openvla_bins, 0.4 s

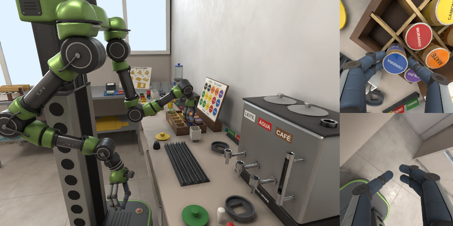R -198 373 791, 12 94 -31, -51 -21 -83, 12, tips 0 -15 146, 12 14 147, -12 14 147. L 135 36 1317, -2 94 33, 63 -24 74, 40, tips 0 28 145, 12 -28 146, -12 -29 147. Base. Camera 1358, 0 -94 -34

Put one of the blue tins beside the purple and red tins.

128 128 128 128 128 128 24 128 128 128 128 128 128 128 128 128 128 136 131 128 128 128 50 128 128 128 128 128 128 128 128 128 128 128 128
